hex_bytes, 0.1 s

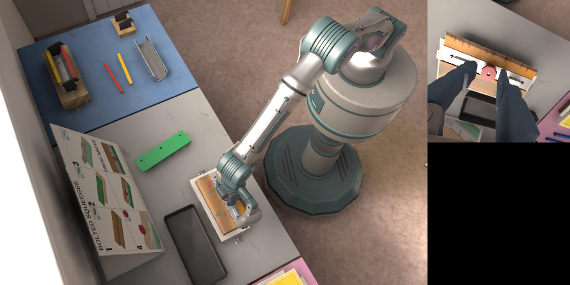R 66 1194 428, 0 100 0, 54 0 -84, 42. Base. Camera 2111, 1 88 47, 100 -1 0

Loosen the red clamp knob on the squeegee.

7C87FC7FD809803ABD875800800800
